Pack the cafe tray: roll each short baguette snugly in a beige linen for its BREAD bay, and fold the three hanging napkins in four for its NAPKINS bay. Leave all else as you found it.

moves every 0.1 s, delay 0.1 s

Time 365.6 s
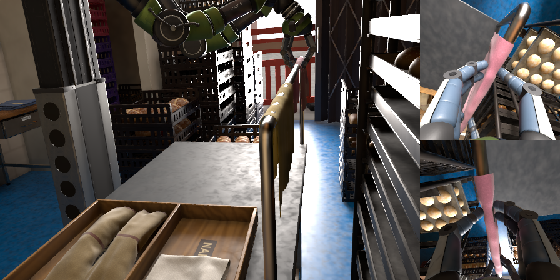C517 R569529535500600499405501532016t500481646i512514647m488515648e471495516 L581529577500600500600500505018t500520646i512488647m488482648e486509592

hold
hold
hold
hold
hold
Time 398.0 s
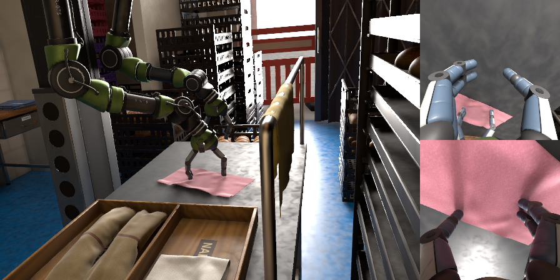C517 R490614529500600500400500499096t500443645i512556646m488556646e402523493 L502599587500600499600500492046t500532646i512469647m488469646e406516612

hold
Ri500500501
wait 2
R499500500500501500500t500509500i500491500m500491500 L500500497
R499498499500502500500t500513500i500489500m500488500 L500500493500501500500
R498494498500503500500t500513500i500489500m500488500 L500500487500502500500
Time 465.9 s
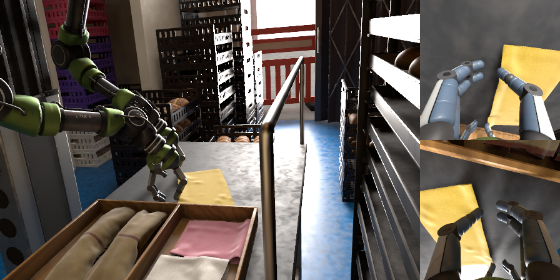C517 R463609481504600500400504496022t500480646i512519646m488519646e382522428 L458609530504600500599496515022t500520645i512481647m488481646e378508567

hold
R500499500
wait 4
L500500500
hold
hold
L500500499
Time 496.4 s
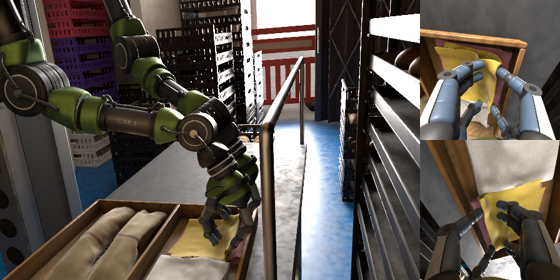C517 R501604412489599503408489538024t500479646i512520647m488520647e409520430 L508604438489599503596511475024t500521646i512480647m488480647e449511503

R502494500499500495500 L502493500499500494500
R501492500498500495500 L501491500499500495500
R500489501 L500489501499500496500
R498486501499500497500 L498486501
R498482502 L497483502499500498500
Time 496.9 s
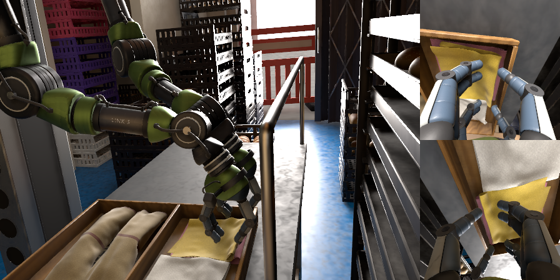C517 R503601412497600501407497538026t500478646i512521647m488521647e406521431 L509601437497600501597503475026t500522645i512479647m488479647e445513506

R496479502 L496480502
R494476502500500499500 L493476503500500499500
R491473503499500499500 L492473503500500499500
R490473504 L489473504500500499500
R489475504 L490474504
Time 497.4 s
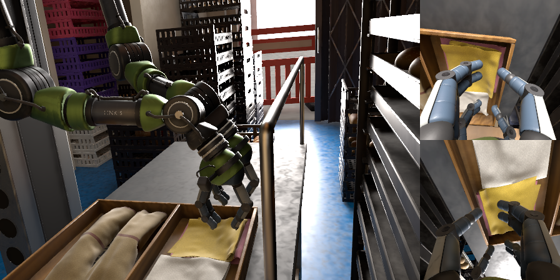C517 R501592412499600500407499538026t500478646i512521647m488521647e401522432 L508592438499600500597501475026t500522645i512479647m488479647e441516510

R491479503500500499500 L491479504500500499500
R493485503 L494485502
R496491502 L496492502
hold
hold
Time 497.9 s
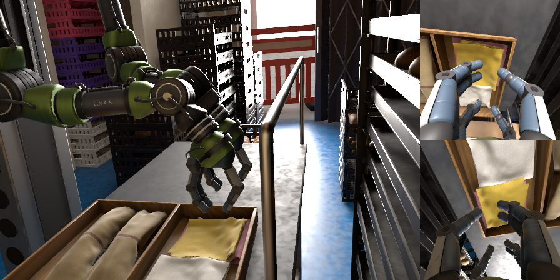C517 R498584413500600500407500538026t500478646i512521647m488521647e396523432 L504584439500600500597500475026t500522645i512479647m488479647e438517514

hold
R498497502t500496500i500504500m500504500 L498497503500499500500t500504500i500496500m500496500
R496495503t500488500i500512500m500512500 L496494505t500512500i500488500m500488500
R494491504500501500500t500480500i500520500m500520500 L493490510500498500500t500520500i500480500m500480500
R491488506t500475500i500525500m500525500 L491487513500498500500t500525500i500475500m500475500
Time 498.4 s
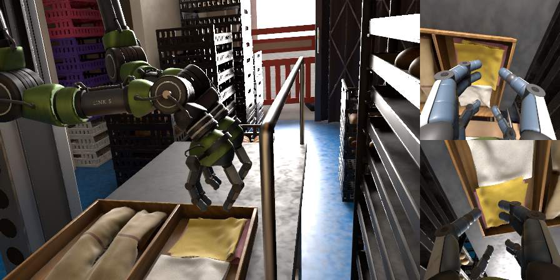C517 R497583413500600500407500538034t500474646i512525647m488525647e395523433 L504583439500600500597500476034t500526646i512475647m488475647e438518514

R489484507t500474500i500527500m500527500 L488483519500497500500t500527500i500473500m500473500
R487481509500501500500i500519499 L487480522500496500500
R486480510i500511499m500511499 L485479525500496500500i500489499
R484480511500502500500 L485480526500496500500
R483482511 L485481527500496500500
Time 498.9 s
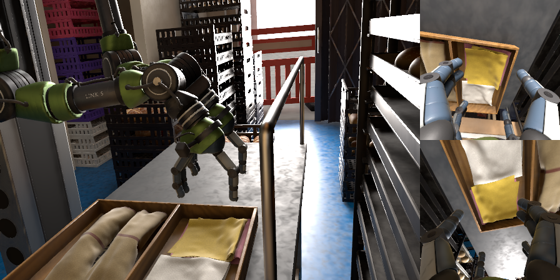C517 R493577416500600500408500539097t500442646i512556647m488557647e391523433 L499576447500600500598500480098t500558646i512444647m488444647e433520521

R483483512 L485483527500495500500
R483484512500501501500 L486485528500495500500
R482485512500502501500 L485486529501495500500
R482487512 L486487530501496500500
R481488513500502500500 L485487530500496500500
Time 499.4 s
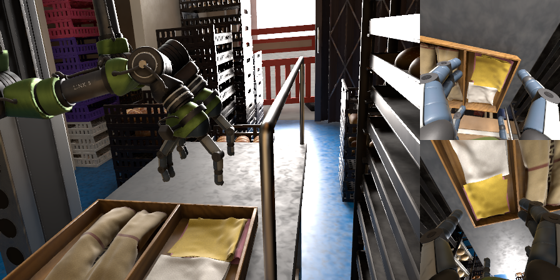C517 R486570420500600500409500541099t500441646i512558647m488558647e384523434 L493569458500600499599500487100t500559646i512442647m488443647e426522531

R480488513500502500500 L485488530500496501500
R480488513500502500500 L485488531500495501500
R480488514500502500500 L486489531501495500500
R479489514500502500500 L486490532501495500500
R479490515500502500500 L486491532500496500500
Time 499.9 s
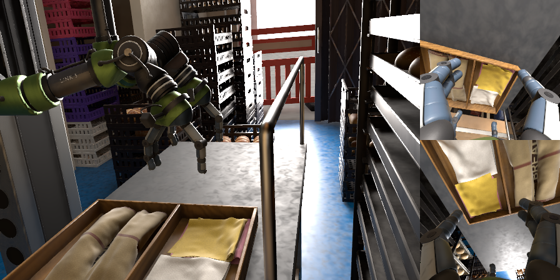C517 R478565426500600500410500544099t500441646i512558647m488558647e376522433 L487564471500600499600500493100t500559646i512442647m488443647e419523541

R478491515 L485492532500496500500
R479492514500502500500 L486493531500496500500
R480494513 L487494529501496500500
R483495511 L489496526501496500500
R485496510500501501500 L491497521
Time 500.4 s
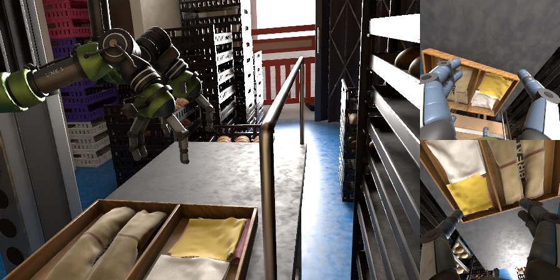C517 R469561431500600500411501546099t500441646i512558647m488558647e369521431 L481561484500600499600500500100t500559646i512442647m488443647e411522551

R489497507 L493498516500498500500
R492498506 L495499511
L497500507500499500500
hold
hold
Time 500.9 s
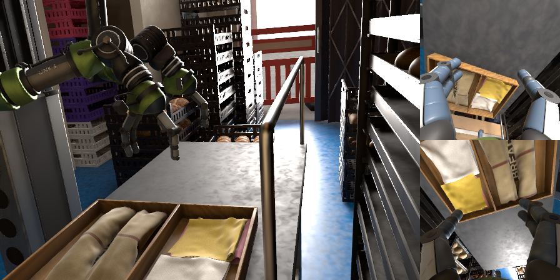C517 R465560435500600500412500547099t500441646i512558647m488558647e365520430 L478560490500600500600500502100t500559646i512442647m488443647e407520556

R499500500
hold
hold
L499499500
hold
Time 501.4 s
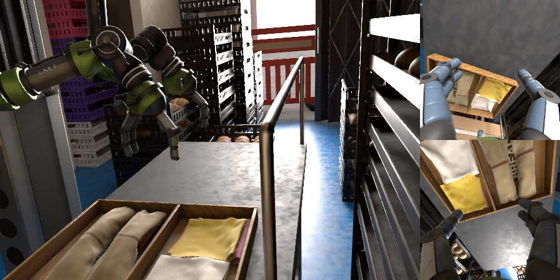C517 R465560435500600500412500547099t500441646i512558647m488558647e365520430 L478560491500600500600500503100t500559646i512442647m488443647e407520556

hold
hold
hold
hold
hold
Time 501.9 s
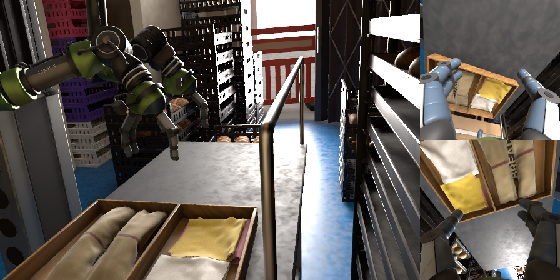C517 R464560435500600500412500547099t500441646i512558647m488558647e365520430 L478560491500600500600500503100t500559646i512442647m488443647e407520556

done
